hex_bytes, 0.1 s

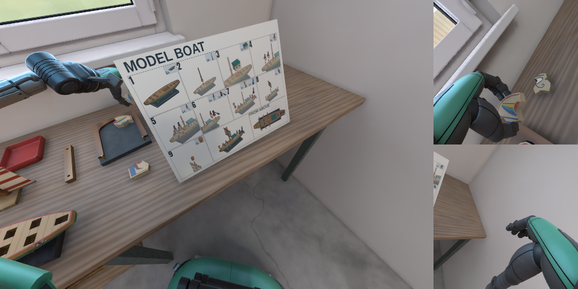R 387 16 125, 17 94 30, 16 -33 93, 96, tips 15 -12 123, 21 106 124, 4 106 125, -13 107 122, -28 104 102. L -330 272 462, -7 94 33, -10 32 -94, 46, tips 14 -15 124, 24 -75 125, 6 -76 125, -10 -42 56, -22 -42 51. Base. Camera 364, -5 77 63, 100 6 0

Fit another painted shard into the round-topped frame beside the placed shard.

8008008008008008000008008008008008008008008008008008008008008008007748477EA75C7D36B5AE2800800800800800800800800800800800800800800800800800800
